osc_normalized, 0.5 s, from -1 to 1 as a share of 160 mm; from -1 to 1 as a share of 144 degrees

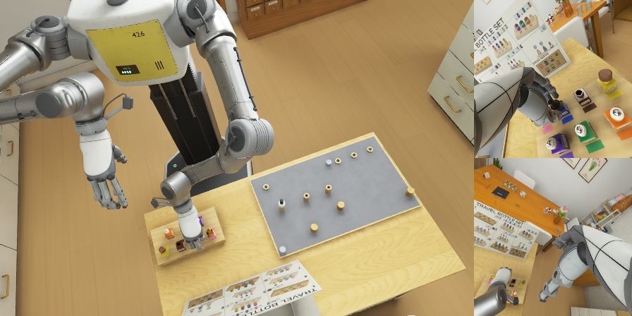R 562 10 548, 0 0 -100, 100 0 0, 104, tips 9 -10 133, 25 112 135, 7 113 135, -11 113 131. L 572 76 85, 0 -2 -100, -95 -31 1, 28, tips 15 -28 134, 26 -73 136, 7 -73 135, -11 -43 70. Base. Camera 951 365 1253, -51 -9 -86, 5 99 -13

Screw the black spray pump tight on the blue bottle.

[0.001, -0.006, -0.001, 0.000, 0.000, 0.000, -1.00, 0.000, 0.000, 0.000, 0.000, 0.000, 0.000, 0.000, 0.000, 0.000, 0.000, 0.000, 0.000, -0.003, -0.005, 0.000, -0.001, 0.001, 0.164, 0.91, 0.001, -0.015, 0.001, -0.005, 0.035, 0.002, 0.000, 0.055, 0.002, 0.000, 0.001, 0.009, 0.000, 0.000, 0.000]
